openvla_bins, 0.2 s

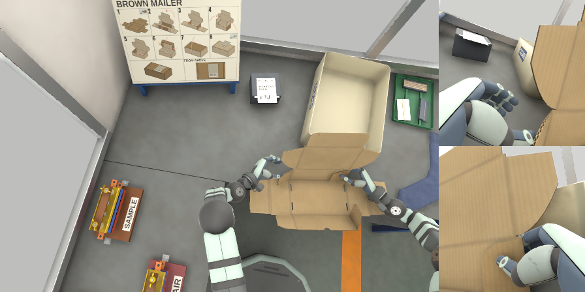R 456 109 981, -93 -8 37, 12 -99 9, 0, tips 20 38 101, 18 52 105, 4 46 103, -10 48 102. L 224 83 981, 94 11 31, 0 94 -35, 41, tips 14 -12 105, 18 -65 105, 4 -66 105, -10 -66 102. Base. Camera 1827, 0 -33 -94

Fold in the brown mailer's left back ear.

128 128 128 128 128 128 0 128 128 128 128 130 130 128 128 128 128 128 128 128 128 128 128 128 128 133 128 128 127 128 128 128 128 128 128 128 128 128 128 128 128
